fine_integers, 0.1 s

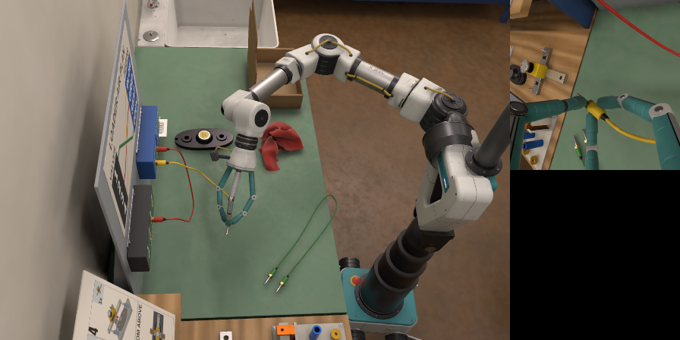R 613 94 162, 12 68 -73, -13 -71 -69, 15, tips 0 -20 200, 11 3 199, -10 1 199. Camera 591 759 1314, -3 -59 -81, -100 -6 7
61348,9440,16160,-23750,2096,-875,1486,0,-1963,19967,1119,271,19946,-1030,91,19903

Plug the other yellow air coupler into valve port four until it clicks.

61759,9572,19166,-23360,4651,-1933,34,0,-1933,19901,-580,-41,19406,646,-47,19323
